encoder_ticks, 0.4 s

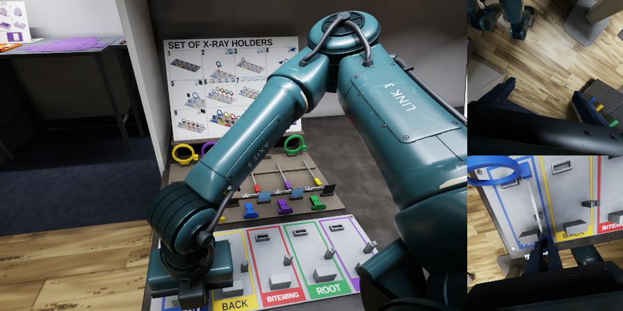R joints 110 23 -117 134 -89 63 127, 270 -65 49, -1 2 -100, -35 -94 -2, 11. L joints 24 113 -4 125 120 -95 31, 284 379 242, 0 0 -100, 0 100 0, 110. Torso joints 277. Base. Head -29 37. Camera 105 -42 464, 70 -39 -60, -48 -87 0
3299,2312,719,3570,1038,2763,3488,11,2327,3329,2005,3469,3409,963,2398,110,277,0,0,2048,1718,2470

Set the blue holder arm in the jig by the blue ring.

3309,2321,708,3557,1050,2756,3458,0,2325,3330,2008,3468,3410,962,2398,110,276,0,0,2048,1720,2470
